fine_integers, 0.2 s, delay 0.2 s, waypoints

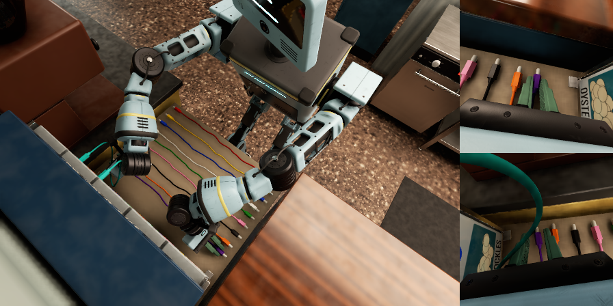R 649 -283 46, 5 -70 -72, -100 -9 1, 28. L 655 197 16, 1 72 -69, 100 -2 -1, 14. Base. Camera 734 234 899, -39 -23 -89, -61 79 7
64852,-28270,4580,18596,-16881,7424,2773,65496,19742,1578,-17676,-17261,-7456,1374,0,0,0

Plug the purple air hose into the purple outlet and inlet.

64917,-28297,3627,18621,-16916,7398,2871,65491,19723,1555,-17598,-17318,-7413,0,-15,6,2
